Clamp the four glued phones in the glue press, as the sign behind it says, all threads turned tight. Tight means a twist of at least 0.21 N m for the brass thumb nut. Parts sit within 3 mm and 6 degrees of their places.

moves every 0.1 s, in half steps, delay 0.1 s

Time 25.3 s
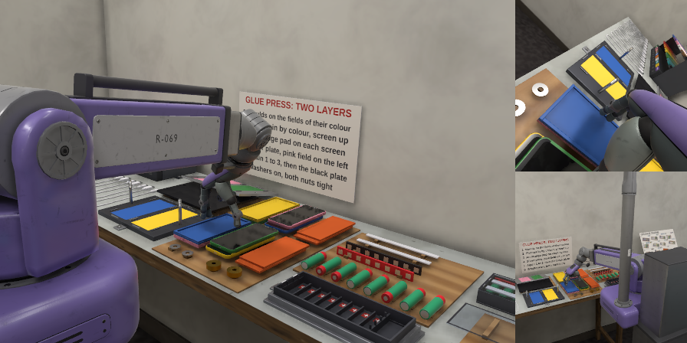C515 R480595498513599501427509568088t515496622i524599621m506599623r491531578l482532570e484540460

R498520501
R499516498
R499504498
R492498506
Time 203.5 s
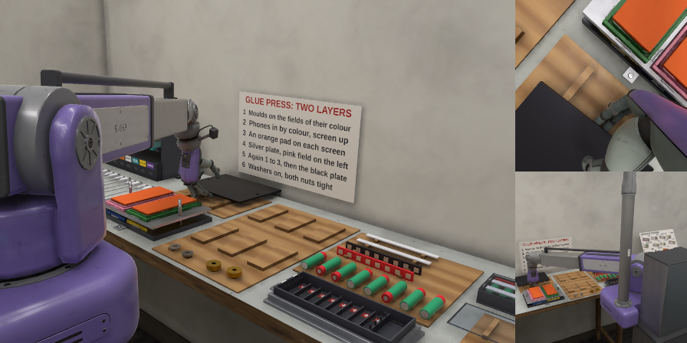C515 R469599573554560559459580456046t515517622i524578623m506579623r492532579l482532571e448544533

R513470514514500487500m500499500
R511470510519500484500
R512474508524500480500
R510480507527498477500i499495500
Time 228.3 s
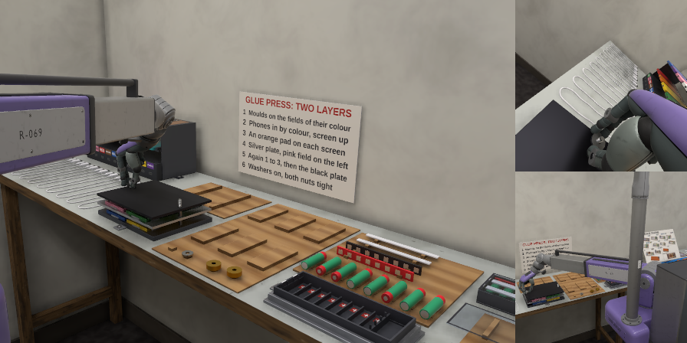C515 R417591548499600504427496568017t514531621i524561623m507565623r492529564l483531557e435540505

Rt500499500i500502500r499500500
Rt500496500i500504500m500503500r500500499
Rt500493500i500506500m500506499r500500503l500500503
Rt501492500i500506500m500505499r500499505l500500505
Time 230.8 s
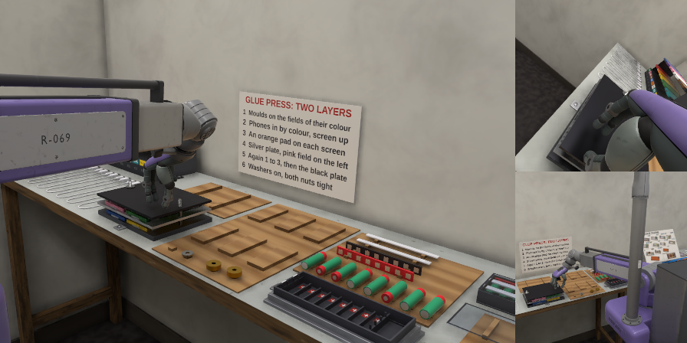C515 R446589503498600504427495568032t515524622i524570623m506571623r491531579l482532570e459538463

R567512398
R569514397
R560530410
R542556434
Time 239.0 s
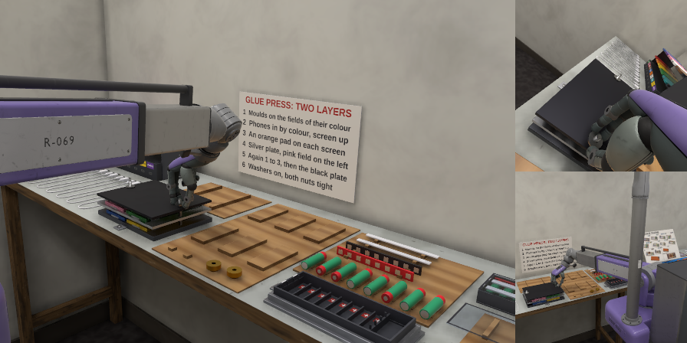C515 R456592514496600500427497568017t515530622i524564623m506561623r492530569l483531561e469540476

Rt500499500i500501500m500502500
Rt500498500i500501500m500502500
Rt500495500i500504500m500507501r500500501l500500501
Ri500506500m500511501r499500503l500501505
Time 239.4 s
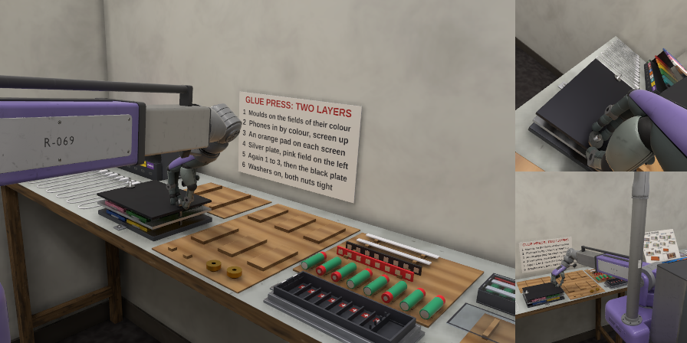C515 R456592514496600500427497568020t515529622i523565623m506562622r492530569l483531561e469540475

Ri500504500m501512501r499500505l500501506
Rm501510500r500500505
Rm501507500r500501503l500501504
Rr500501503
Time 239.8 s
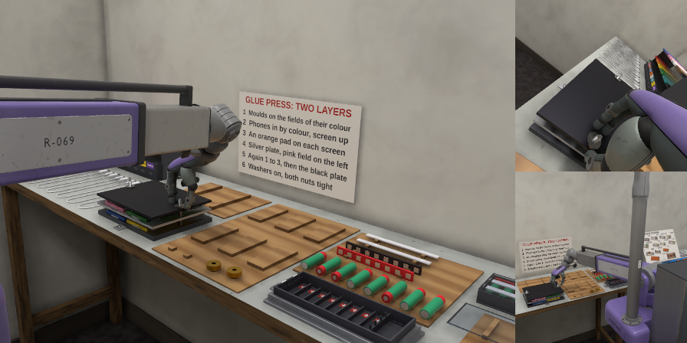C515 R456592514496600500427497568032t515525622i523570623m506572623r492530574l482531566e469540475

R500484500m500502501l500501502
R500460500m500500501r500501502l500501502
R501454497m500496500
R500470496m500495500l500500502
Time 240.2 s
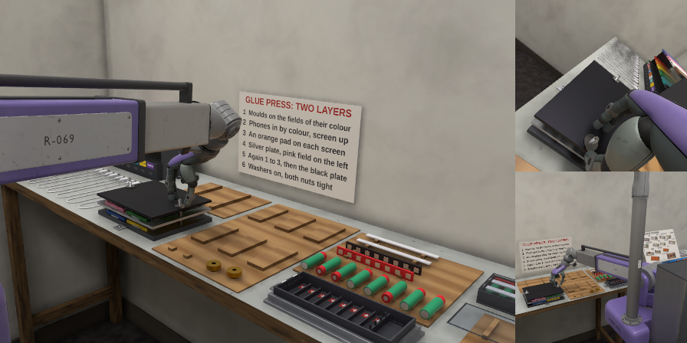C515 R455589514496600500427497568034t515524622i523570623m507576623r492531577l482532568e469537476

hold
hold
hold
R513492472500490500500t500497500i500503500m500502500
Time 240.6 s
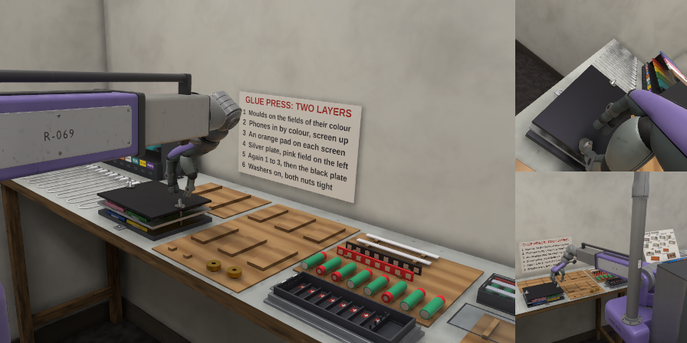C515 R455585514496600499427497568032t515524622i523570623m507571623r492532578l482532570e469535475

R527488444500480500500
R537500419499470498500
R541516408501466497500
R544526405501464497500
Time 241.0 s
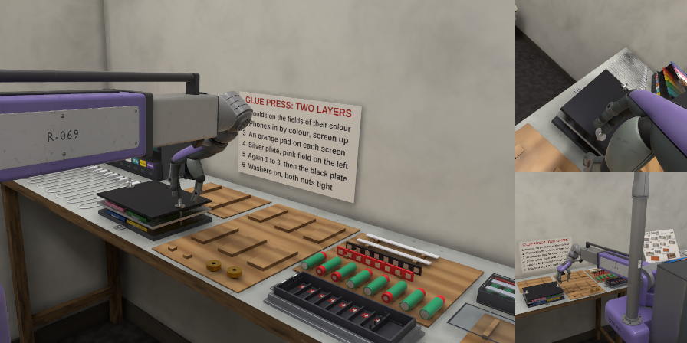C515 R461585502497600499417498556037t515521622i523573623m507573623r492532578l482532570e474534470

R545530402499464498500
R545530402499462498500
R545530402499462498500
R545530402499462498500
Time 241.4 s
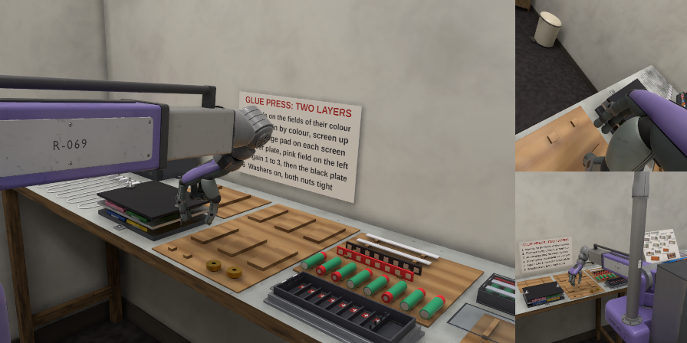C515 R470591483498600500406499534037t515521622i523573623m507573623r492532578l482532570e482538459

R544530405499464498500
R542534410499466498500
R536538421499470498500
R521526451499482498500
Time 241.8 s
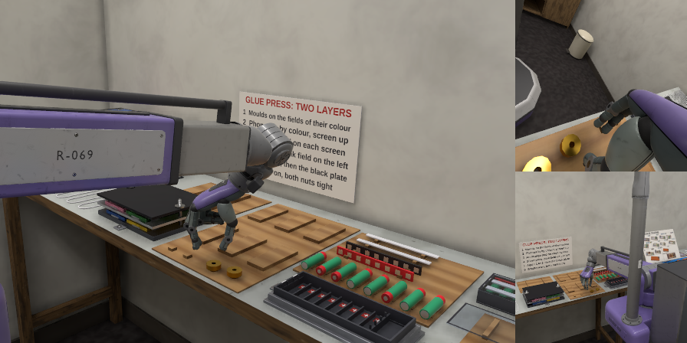C515 R478598465499600500401499511037t515521622i523573623m507573623r492532578l482532570e489544449

R510510478499492498500
hold
hold
hold
hold
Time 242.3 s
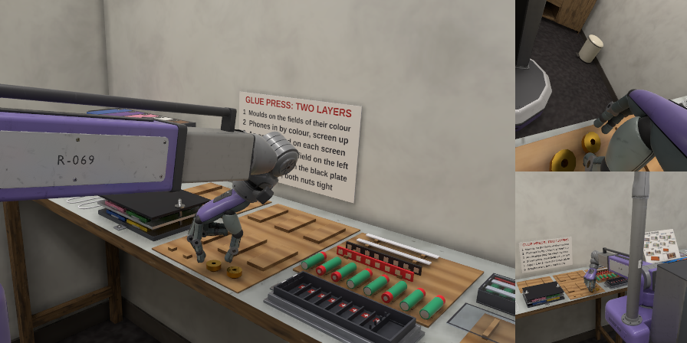C515 R480601461500600500400500505037t515521622i523573623m507573623r492532578l482532570e491546445

hold
R500500500
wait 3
R499514498
R499526498
R499522498
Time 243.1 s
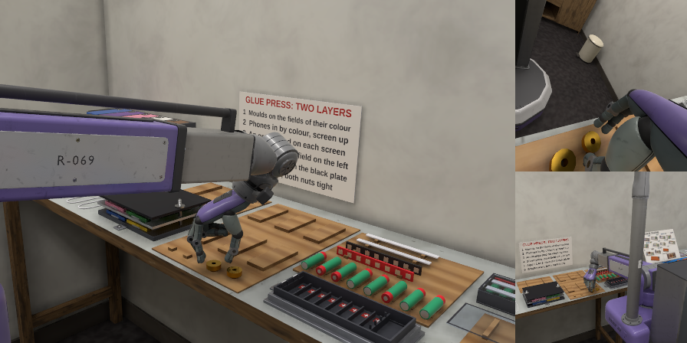C515 R480602461500600500400500505037t515521622i523573623m507573623r492532578l482532570e491547446

hold
hold
hold
Rt500505500i500497500m500496500
Rt500506500i500495500m500494500
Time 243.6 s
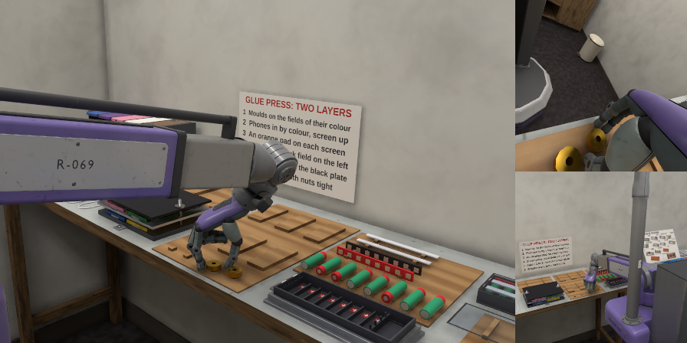C515 R480605461500600500400500505037t515521622i523573623m507573623r492532578l482532570e491550446

Rt500506500m500494500
Rt500505500i500495500m500494500
Rt500504500i500495500m500494500
Rt500499500i500495500m500499500
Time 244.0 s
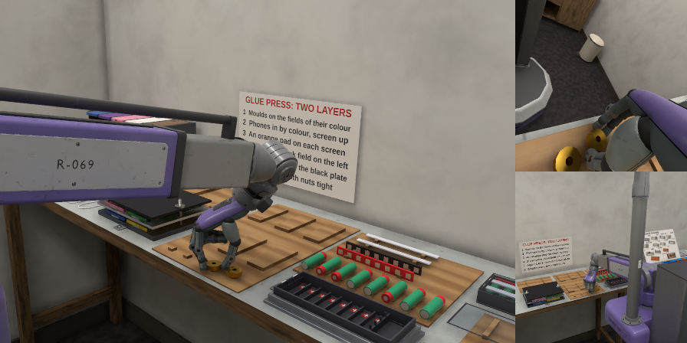C515 R480605461500600500400500505025t515527622i524567623m507567624r492532578l482532570e491550446

Rt500504499i500499500m499497499
Rt501512496i499497499m499494497r500499497l501500499
Rt502519494i499494498m499491496r500499496l501499496
Rt501515495m500492497r500499496l502499496
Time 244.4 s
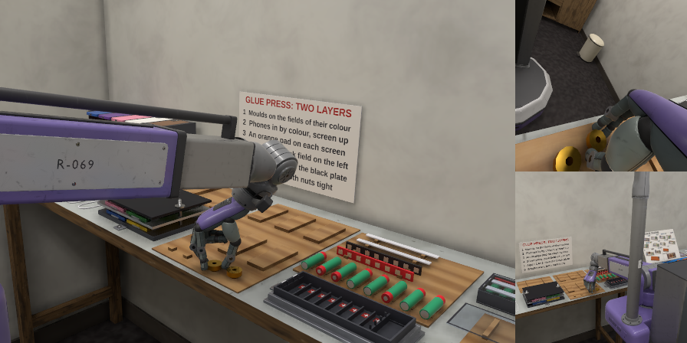C515 R480605461500600500400500505023t515528622i523566623m506566623r492531577l482532569e491550446

Rt501513496r500499496l502499496
Rr500499496l502500496
R501490497r500499496l501499496
R501476497r500499496l501499496
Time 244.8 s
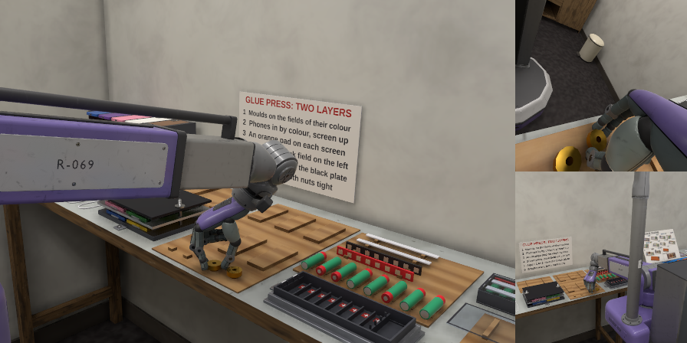C515 R480605461500600500400500505022t515528622i524565623m506566623r492530573l484531563e491550446

R500472500r500499496l500499496
R500480500r500499496
Rr500499496
Rt501514496r500499496l500501499
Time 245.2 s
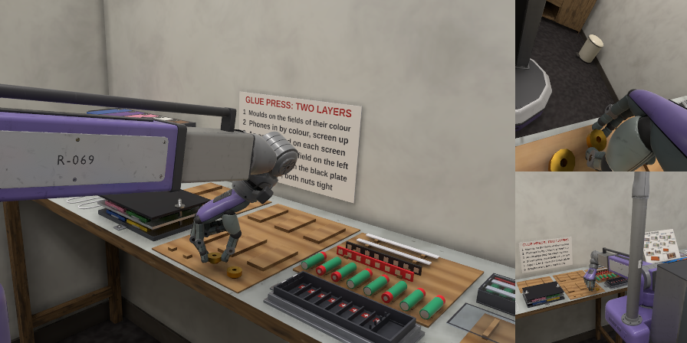C515 R480601461500600500400500505022t515528622i524565623m506566623r492529568l484530559e491547446

Rt501516495i499493499m499491497r500500496l500501499
R497496503t501518494i499492498m499489496l500501499
R485482529501508502500
R469466561501518502500r499501498
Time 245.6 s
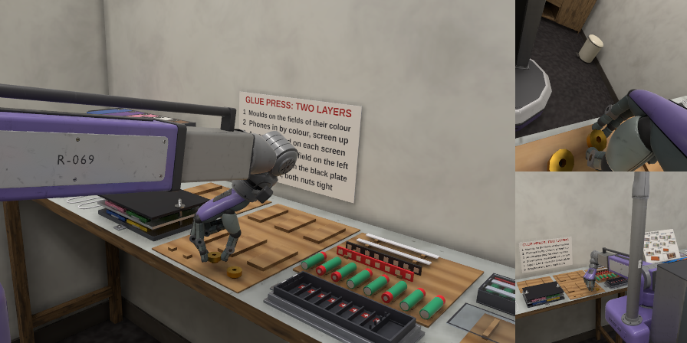C515 R480600462500600500400500505022t515529622i524565623m506565623r492528565l483531557e491546446

R459460583502524499500
R455464589502526499500
R456466591502528499500
R455466594503528501500
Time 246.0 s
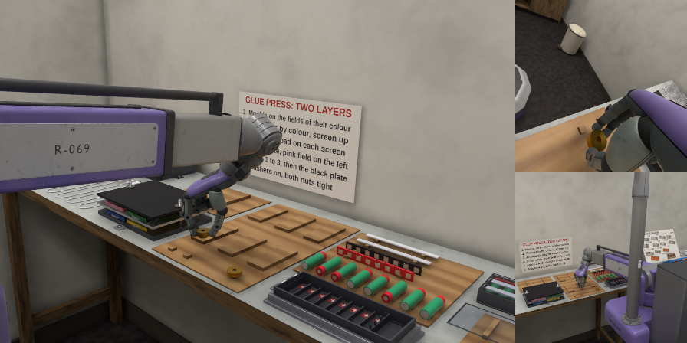C515 R472593479500600500402500521022t515529622i524565622m506565623r492529564l483531556e485541455

R454466592503528501500
R454466592503528501500
R456466591502526499500
R457468588502526499500
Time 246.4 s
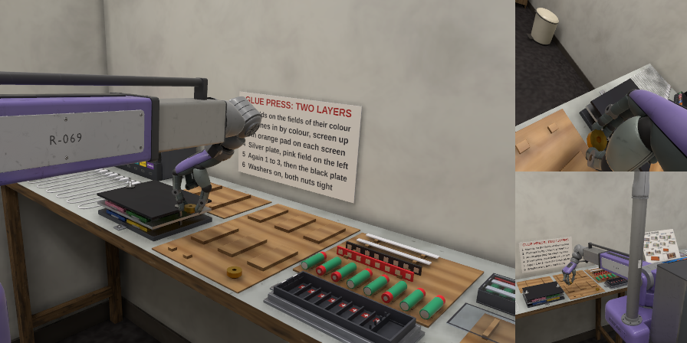C515 R463587498500600500408500539022t515529622i524565622m506565623r492529564l483531556e477536467

R460486580503524501500
R467502566503520501500
R481508540503512501500
hold
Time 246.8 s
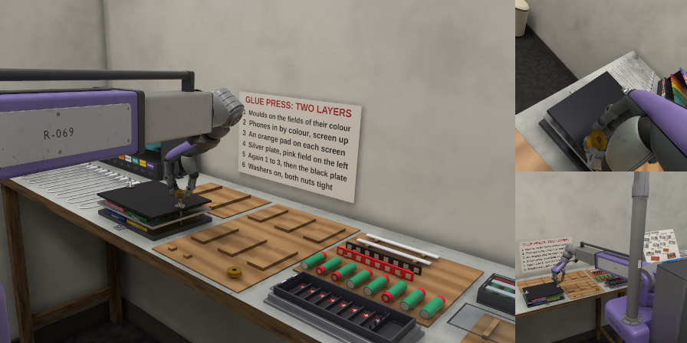C515 R455585513500600500415500552022t515529622i524565622m506565623r492529564l483531556e470533478

Rt501516495i499494499m500491497r500500498
Rt500513496i499495499m501492497
hold
R501500497500502500500m500492497
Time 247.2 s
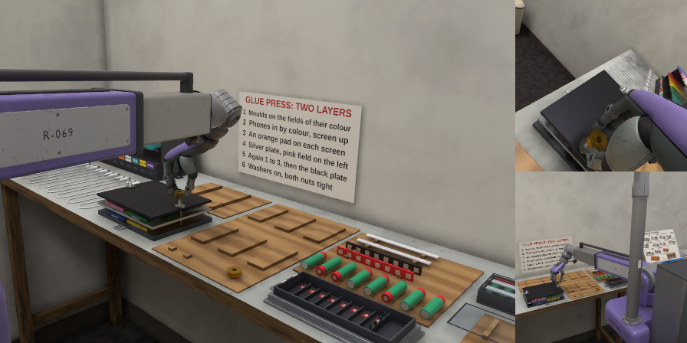C515 R455586514500600501415500553022t515528622i524565623m507566623r492529564l483531556e469534479

R500500496
R500500496
hold
R501502497
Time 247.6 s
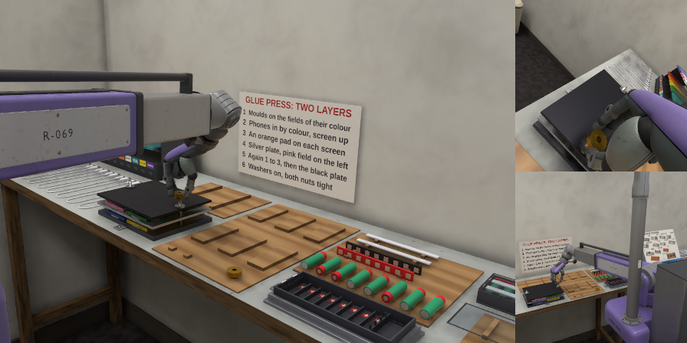C515 R455586513500600500416500554022t514529622i524565623m507566623r492529564l483531556e469534479

R500508496
R500508496
R501504497
hold
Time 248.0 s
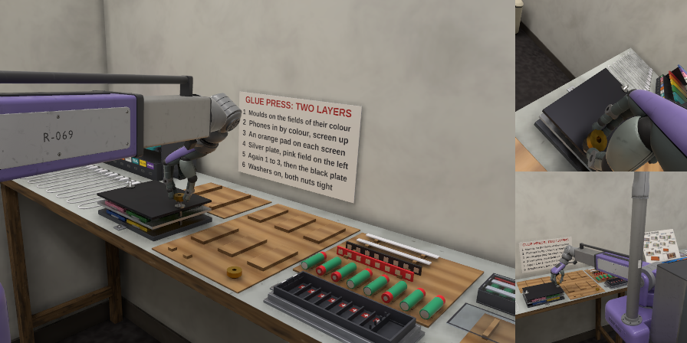C515 R455588513500600500416500554022t514529622i524565623m507566623r492529564l483531556e469536479

Rt502513496
hold
hold
hold
